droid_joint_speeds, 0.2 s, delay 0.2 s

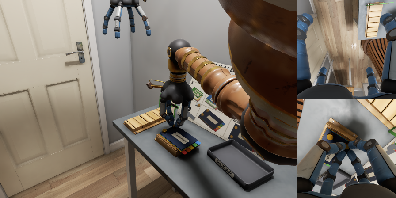R joints -7 47 -65 77 41 -98 82, 584 218 80, 0 0 -100, 98 -20 0, 13, tips 0 -16 179, 21 0 179, 0 16 179, -16 0 179. L joints 82 88 -82 101 89 -98 150, 589 583 392, -1 0 -100, 64 -77 0, 195, tips 0 110 179, 110 0 179, 0 -110 179, -110 0 179. Torso joints 453. Base. Camera 122 -224 496, 53 72 -45, 80 -60 0

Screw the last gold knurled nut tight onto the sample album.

[0.08, 0.16, -0.27, 0.00, 0.26, 0.14, -1.75, 1.00, 0.000, 0.012, 0.001, -0.020, 0.000, 0.001, 0.000, -0.013, 0.001, 0.019, 0.000, 0.002, 0.00, 0.00, 0.00, 0.00, 0.00, 0.00, 0.00, 0.00, 0.000, 0.000, 0.000, 0.000, 0.000, 0.000, 0.000, 0.000, 0.000, 0.000, 0.000, 0.000, 0.001, 0.000, 0.000, 0.00]
